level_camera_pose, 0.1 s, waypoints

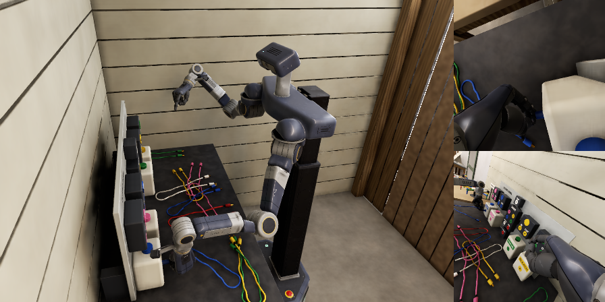R -228 679 1602, -4 94 -34, -60 -30 -74, 0, tips 33 78 94, 29 110 121, 6 41 64, -10 38 59, -22 37 54. L -180 950 805, -46 63 62, -42 -77 48, 0, tips 13 -37 124, 22 -52 126, 6 -51 126, -10 -43 56, -22 -42 51. Base. Camera 1014, 1 51 86, 100 -2 0
R443670651496594466440470426000t500500500i500500500m500500500r500500500l500500500 L455738451454563562458423548000t500500500i500500500m500500500r500500500l500500500 B500500500

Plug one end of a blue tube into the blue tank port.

R442670651496594466440470426000t500500501 L451737452453563562460422549000t507464481i496520491m497520488r500501502 B500500499
